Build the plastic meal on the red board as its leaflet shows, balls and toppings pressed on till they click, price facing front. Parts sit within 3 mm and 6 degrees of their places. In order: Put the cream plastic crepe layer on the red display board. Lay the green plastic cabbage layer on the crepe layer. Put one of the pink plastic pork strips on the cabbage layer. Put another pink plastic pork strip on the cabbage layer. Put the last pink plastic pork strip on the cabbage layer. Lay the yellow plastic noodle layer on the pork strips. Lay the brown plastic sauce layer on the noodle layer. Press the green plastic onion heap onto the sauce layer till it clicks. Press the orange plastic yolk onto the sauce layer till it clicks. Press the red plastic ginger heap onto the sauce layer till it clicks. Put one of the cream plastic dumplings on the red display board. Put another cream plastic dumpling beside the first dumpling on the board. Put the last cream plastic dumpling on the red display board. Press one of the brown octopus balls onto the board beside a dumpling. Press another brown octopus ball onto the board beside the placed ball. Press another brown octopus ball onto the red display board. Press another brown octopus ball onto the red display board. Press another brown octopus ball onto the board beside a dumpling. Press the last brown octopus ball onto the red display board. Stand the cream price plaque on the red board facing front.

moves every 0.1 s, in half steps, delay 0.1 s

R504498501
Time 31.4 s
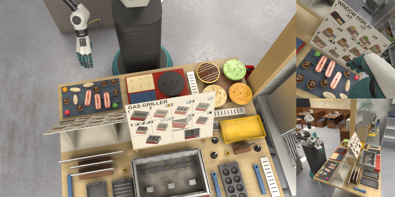C568 R414814441500600500508500400096t515488623i521606624m504606625r487607622l472604602e364734524

R504492501
R504478501e497486503
R502458501e498466506
R502442501e500450506
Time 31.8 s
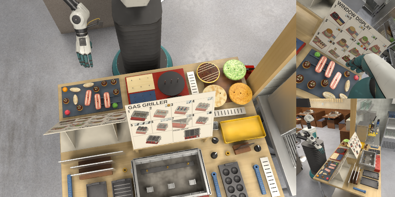C568 R414810441500600500508500400096t515488623i521606624m504606625r487607622l472604602e365730525

R503442503e503446505
R504448501e501450502
R502452499e500456500
R502458499e498460499
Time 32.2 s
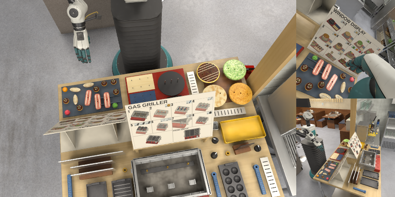C568 R414800441500600500508500400096t515488623i521606624m504606625r487607622l472604602e367718525

R502458499e496460499
R504468499e491470494
Re489486493
hold
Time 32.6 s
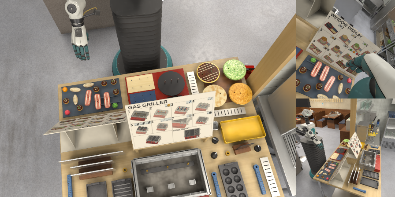C568 R414793441500600500508500400096t515488623i521606624m504606625r487607622l472604602e367710524

R502500501
hold
hold
hold
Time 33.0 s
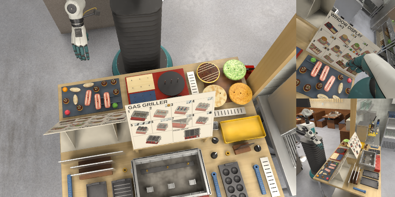C568 R414794441500600500508500400096t515488623i521606624m504606625r487607622l472604602e367711524

B500502501
B501507506
B501516513
B502525520
B502534526
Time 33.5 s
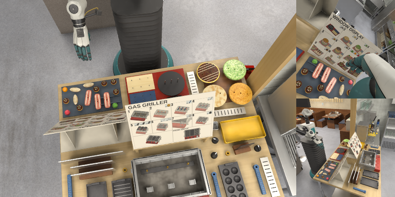C568 R420794439501600500510500401096t515488623i521606624m504606625r487607622l472604602e375710520

B503542532
B503550539
B503556544
B503561547
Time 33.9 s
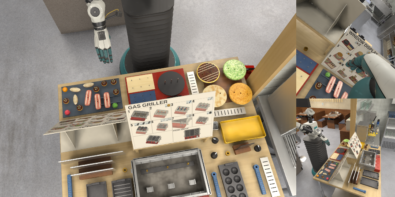C568 R453794435500600500521500402096t515488623i521606624m504606625r487607622l472604602e400709510

B503565551
B503567553
B503570555
B503571555
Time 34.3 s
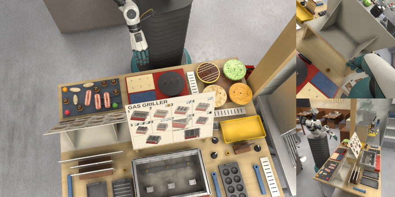C568 R499794435500600500535500406096t515488623i521606624m504606625r487607622l472604602e436710501

B503570555
B503568553
B503565551
B503562548
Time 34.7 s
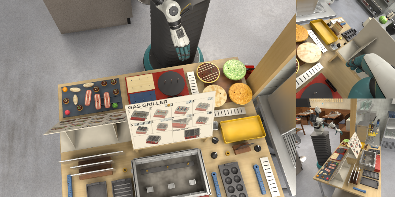C568 R548794443500600500550500413096t515488623i521606624m504606625r487607622l472604602e473711498

B503557544
B503551540
B503543534
B502535528
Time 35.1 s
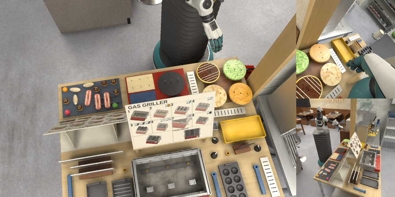C568 R585794454500600500561500421096t515488623i521606624m504606625r487607622l472604602e502711499

B502526521
B501518514
B501509506
hold
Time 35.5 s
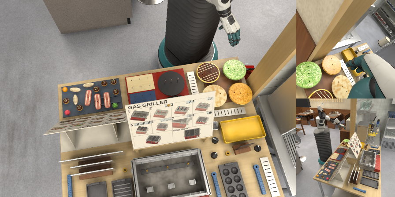C568 R601794461500600500565500424096t515488623i521606624m504606625r487607622l472604602e513711500

hold
hold
hold
hold
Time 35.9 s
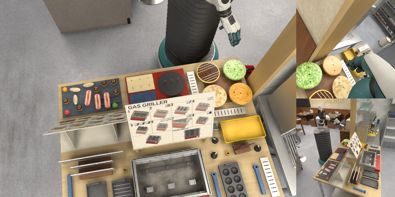C568 R600794460501600501565500424096t515488623i521606624m504606625r487607622l472604602e513711501

hold
hold
hold
hold
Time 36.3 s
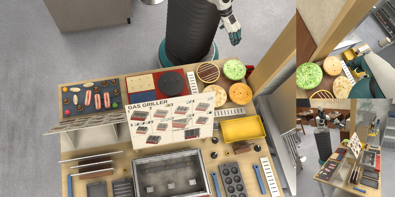C568 R600794461500600500565500424096t515488623i521606624m504606625r487607622l472604602e513710501

hold
Ri501500500r500487501l500497502
Ri502500500m501500500r500460494l502476507
Ri502500500m502500500r502440468l506444494
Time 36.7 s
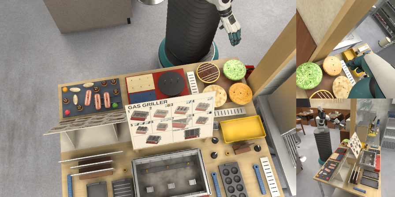C568 R600794461500600500565500424096t515488623i522605624m504606625r487597623l472602604e513710501

Rm502500500r503452451l507441464
Rr502479456l504465454
Rr501496477l501494469
Rl500501487
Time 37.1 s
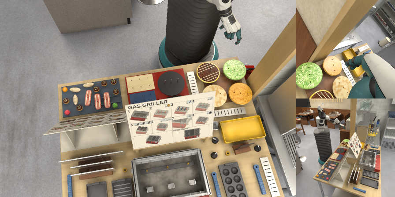C568 R600794461500600500565500424096t515488623i523606624m506606625r490540571l478537567e513710501

R503498503t500502501i500497501m500498500r500500497
R514502502501492496500t500512501i500485501m500488500
R528508497504480493500t500511501m500488500
R541516492505468489500t500513500i501490500m500488500
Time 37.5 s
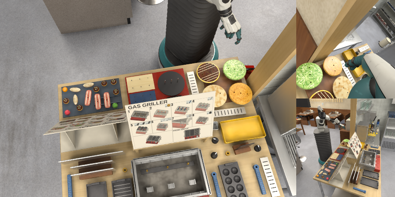C568 R602794461502600501568499426086t515496624i523595626m506598625r490540566l479539560e514711499

R548520492504460485500t500512500i501490500m500488500
R550522493503454480500t500513500i500489500m500488500
R545522495502454476500t500514500i500490500m500488500
R536518497500460477500t500511500i500488500m500488500
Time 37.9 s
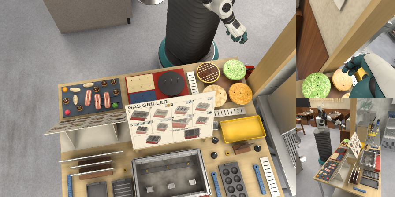C568 R611799459512599506586493449056t515511624i524581626m506583625r490540566l479539560e520713494

R521512499498472483500t500510500i500488500m500488500
R514508502497480487500t500509500i500494500m500489500
R514506502497482487500t500504500i500495500m500495500
R514506502497482487500t500503500m500497500e488536482
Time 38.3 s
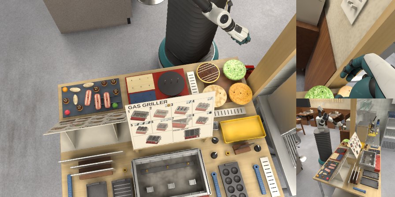C568 R616802459521597509593483466030t515524624i524570626m506568626r490540566l479539560e521717491

R510510503495480486500t500503499i500496499m500497499e488536482
R503516503494478484500t501514497i499492498m500492498r500500498l501501498e493528486
R504514501493478480500t500505499i499497499m500498499r500500499l500501499
R504514499491478479500t500497501i500503501m500503501r500500501
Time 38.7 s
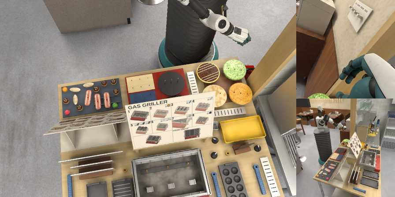C568 R617804459530595509594472481015t516532623i523562624m506563624r490540565l479539559e520723488

R495520497484476475500r500500501l500500501
R485526494479476470500
R473530491473482468500
R466532489470490471500
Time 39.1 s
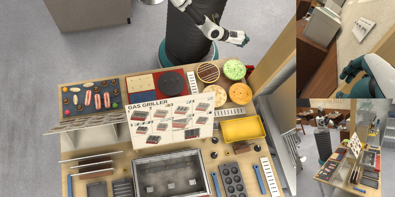C568 R616808457547588505588453501025t515527624i524567626m506567625r490540566l479539560e514733485

R460532487467498477500
R457534489463504482500
R461536492462508488500
R465536493462512494500
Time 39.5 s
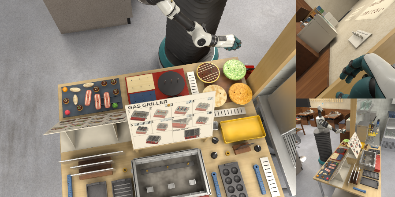C568 R607815453560579485580442514026t515527624i524567626m506567625r490540566l479539560e500751490

R469538492463514500500
R475538491463514507500
R483536493462512511500
R491532494465512515500
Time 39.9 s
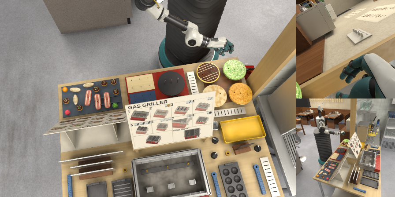C568 R601823450557572460582447521026t515526624i524567626m506567625r490540566l479539560e488775501

R500528492468510518500
R505524491470508521500
R509520488472506521500
R510518484475506524500
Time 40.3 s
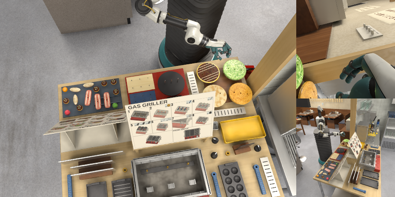C568 R600829447545567440589463526026t515526624i524567626m506567625r490540566l479539560e491800512

R513516483476506527500
R513516481478506529500
R514516479480504530500
R515516475483504533500
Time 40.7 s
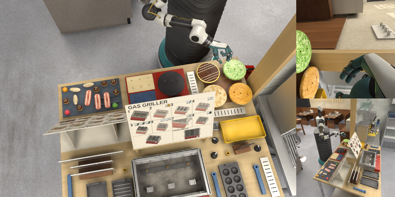C568 R601832443530562428595485527026t515526624i524567626m506567625r490540566l479539560e505821518

R513516474486502536500
R515516475490502539500
R514520477493500542500
R514522479497498543500
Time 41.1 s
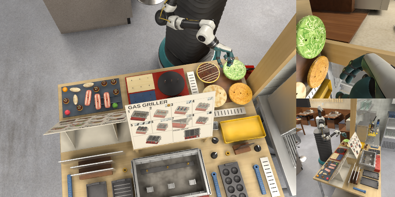C568 R603836437514561422596512526026t515526624i524567626m506567625r490540566l479539560e528833520

R513522483502496548500
R516524488506494553500
R518524494512490557500
R518522501516486562500
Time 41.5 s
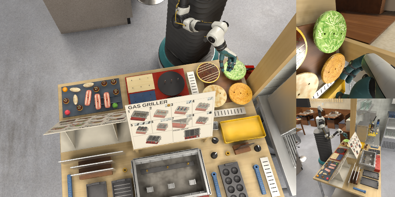C568 R605842434496564423585543530026t515526624i524567626m506567625r490540566l479539560e555836518

R514516508523482568500
R513512514527480571500
R507510512528480567500
R502514507523482560500
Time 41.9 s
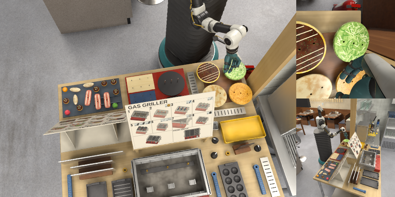C568 R607846435474568431552570549026t515526624i524567626m506567625r490540566l479539560e580828515

R494542484515490537500
R488574461
R484576459
R488558468
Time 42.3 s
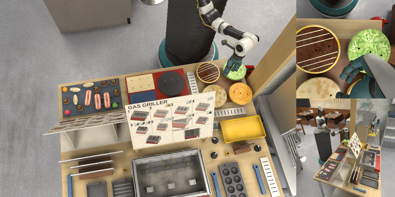C568 R606857431463567436532574559026t515526624i524567626m506567625r490540566l479539560e583824511

R496528484
hold
hold
hold
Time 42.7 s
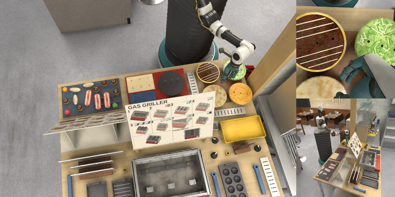C568 R605863427463567436533574558026t515526624i524567626m506567625r490540566l479539560e582823510

R499498502
R496506499
R494524492
R491536487
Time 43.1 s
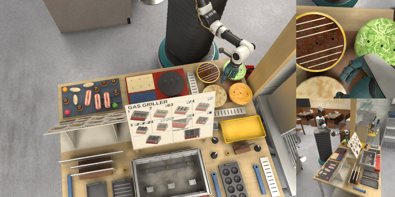C568 R605864427464567435533574558026t515526624i524567626m506567625r490540566l479539560e582823510

R491538487
R494532492
R497524495
R497518497
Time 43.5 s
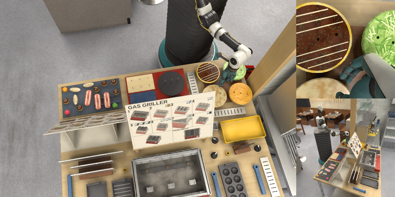C568 R603872424463567436533574559026t515526624i524567626m506567625r490540566l479539560e581823508

R495510495
R492506492
R489504487
R488504484499498502500
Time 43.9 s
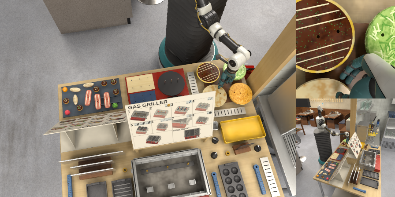C568 R602874422464567435533574558024t515526624i524567626m506564624r490540566l479539560e581821507

R488502484m501505501
R491504487493500504500t500506500i500494500m500498501
R495506497480502511500
R499506504476500514500i500494500m500497501
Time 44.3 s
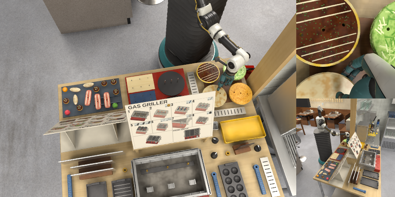C568 R601874419463565433532576556018t515529624i524564626m506561624r490540566l479539560e581821506

R500502506i500497499m500502501
R499500504493500504500t500508498i499495498m500499500r500500499l500500499
Rt501515495i499492497m500497498r500500497l501500497
R497500503499500502500m500497499
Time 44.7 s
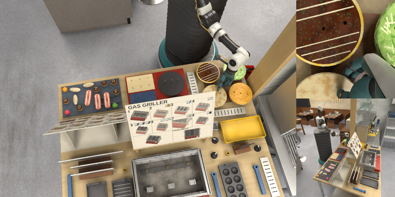C568 R601874419460556428528583549006t515536624i523557624m506557624r490540565l478539559e581823509

R499500504t502515494i499493498m500494497r500500497l501501497
R499496504495500505500t501514495r500500497
R501490504483500510500i499493498m500494497r500500497l500500498
R500484506473500516500t501514495r500500497l500500498
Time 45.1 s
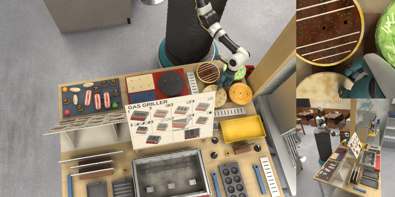C568 R600874419459553426526585547003t515538623i523555624m506556623r490540561l479540555e582824511

R502480509468500518500t502515495i499493498m499493498l500500498
R502476507468500518500r500501497l500501498
R503476505468500518500
R501474504468500518500t501516494i498493498m500494498l500501498
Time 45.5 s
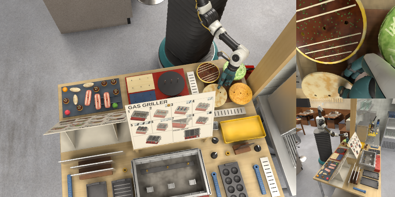C568 R600870419454532417515595528000t516538623i523554624m506554623r490540558l478541553e583828518

R501468504468500518500r500501499
R501458504466500518500
R501454504466500518500
R501462504474500514500t501518493i499493497r499501499
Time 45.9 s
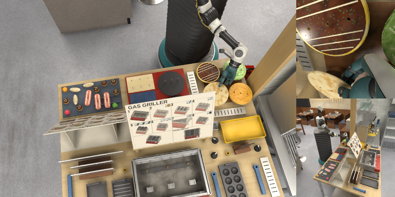C568 R600863419451507413503600506000t516538624i522553625m506552623r490541557l478541551e583830522

R499478502485500509500
R499492502
hold
hold
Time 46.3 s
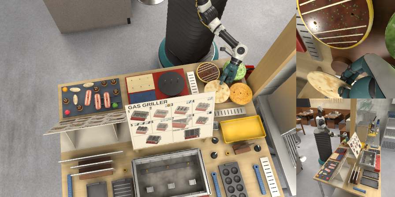C568 R600859419451496413498600497000t515538624i523553624m506553623r490542556l478541551e583830523

hold
hold
R501494504
R500494506
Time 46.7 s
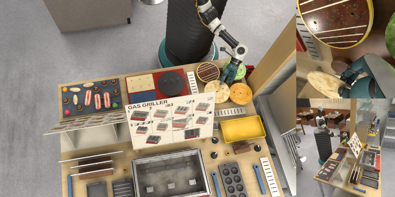C568 R600859419451496413498600497000t515538624i523553624m506553623r490542556l478541551e583830523

R500494506
hold
hold
R479492509500502500500
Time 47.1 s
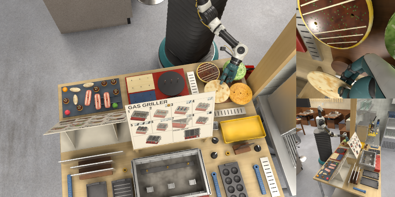C568 R600858420451496413498600497000t515538624i523553624m506553623r490542556l478541551e583831523

R456488517500504500500
R431488525500508500500
R419488530500510500500
R415490531502510501500
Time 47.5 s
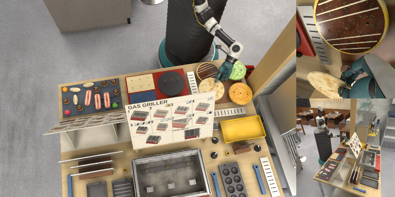C568 R588857424447497415498600498000t515538624i523553624m506553623r490542556l478541551e575836528

R417490532502510501500
R417494532502510501500
R415496531500510500500
R415498531500510500500
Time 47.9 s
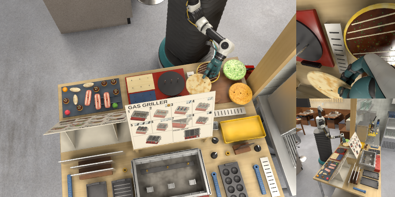C568 R571856430442499419498600499000t515538624i523553624m506553623r490542556l478541551e562840532

R417500532502510501500
R415502531502510501500
R415504531502510501500
R418506530500510500500
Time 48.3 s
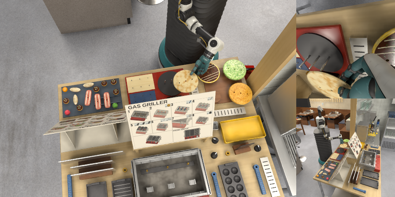C568 R553857436437500422499600501000t515538624i523553624m506553623r490542556l478541551e546842536

R422508529499510502500m500496499r500501499
R436508524501508502500
R454506517502506501500
R477502510
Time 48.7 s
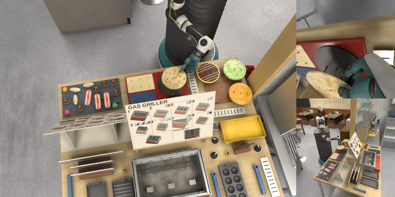C568 R539860441433500426498600502000t515538624i523553624m506553623r490543556l478541551e533841538

hold
hold
hold
hold
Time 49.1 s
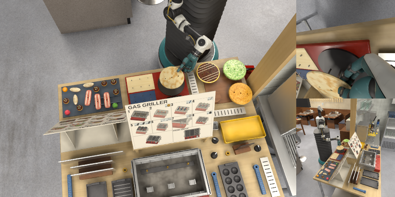C568 R538860441433500426498600502000t515538624i523553624m507553623r490543556l478541551e532841538

hold
R502498499
hold
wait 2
R501500498
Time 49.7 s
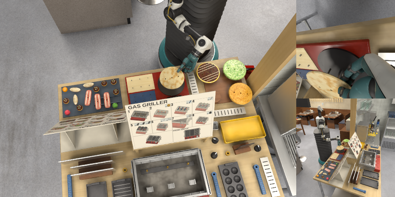C568 R538860441432500426498600502000t515538624i523553624m507553623r490543556l478541551e532841538

R501504496499502502500
R500508494
R500508494499502502500
R502506494
